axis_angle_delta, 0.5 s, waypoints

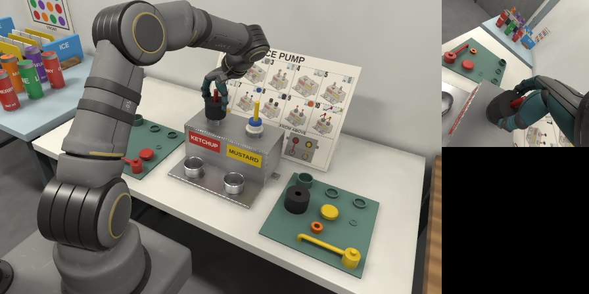R 549 70 173, 0 0 -100, 34 94 0, 51, tips 12 5 105, 20 69 105, 6 69 105. Base. Camera -136 -322 616, 70 38 -60, 49 -87 2

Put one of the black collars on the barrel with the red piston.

position: 0.0 0.0 -0.8; gripper: 3.7; thumb: 0.1 1.6 -0.1; index: -0.1 -0.9 -0.1; middle: 0.0 -0.8 -0.2
base: 0.0 0.0 0.0
